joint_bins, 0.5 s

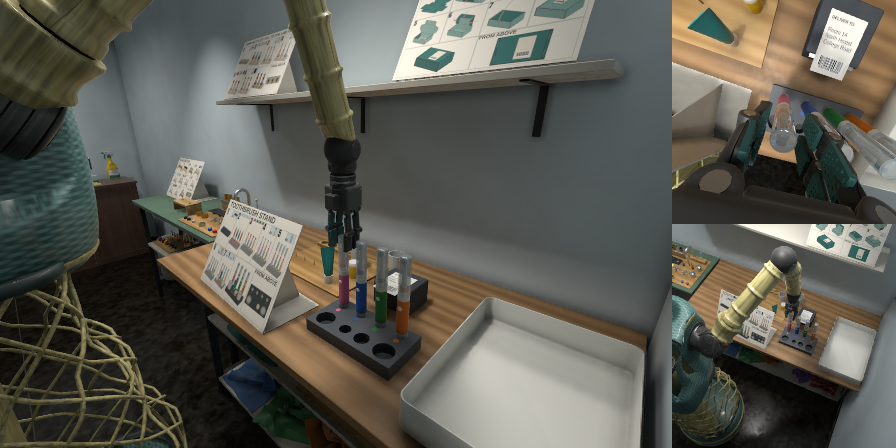R joints 141 25 -13 117 -29 -21 4, 594 -465 1031, 0 0 -100, -7 -100 0, 41. Torso joints 813. Base. Camera 7 -945 1335, 72 62 -32, 65 -76 -2

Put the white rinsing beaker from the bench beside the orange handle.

129 128 140 104 137 101 125 93 128 128 128 128
